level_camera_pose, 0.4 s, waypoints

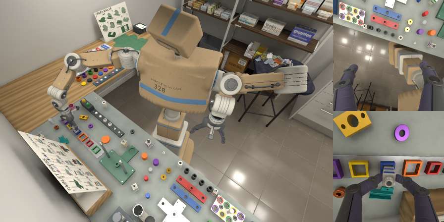R -598 1018 607, 4 98 -17, 78 -14 -61, 21, tips 0 -18 146, 0 19 146. L 219 686 375, 0 100 0, -94 0 33, 126, tips 0 75 146, 0 -74 147. Base. Camera 1081, 3 80 60, 100 -4 0
R350754402504598483578486439021t500500500i500500500 L555671344500600500406500533126t500500500i500500500 B500500500

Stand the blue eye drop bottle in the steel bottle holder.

R351756402503600492578492438006t500509497i500486496
